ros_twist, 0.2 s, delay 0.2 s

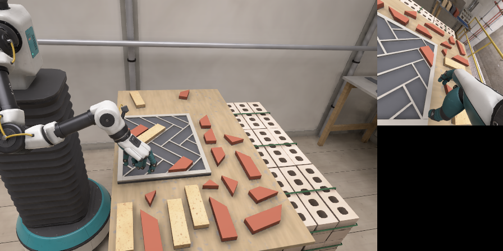R 474 -467 980, -9 2 -100, 94 -33 -9, 74, tips 15 2 124, 24 91 125, 6 92 125, -10 41 66, -22 39 59. Base. Camera 475 -1129 1616, 20 80 -57, 98 -19 8

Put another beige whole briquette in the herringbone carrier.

twist: {linear: {x: -0.057, y: -0.229, z: -0.002}, angular: {x: -0.02, y: -0.11, z: 0.42}}
gripper: {position: 0.074}
thumb: {thumb_x: 0.000, thumb_y: 0.000, thumb_z: 0.000}
index: {index_x: 0.000, index_y: 0.000, index_z: 0.000}
middle: {middle_x: 0.000, middle_y: 0.000, middle_z: 0.000}
ring: {ring_x: 0.000, ring_y: 0.000, ring_z: 0.000}
little: {little_x: 0.000, little_y: 0.000, little_z: 0.000}
cmd_vel: {linear: {x: 0.000, y: 0.000}, angular: {z: 0.00}}
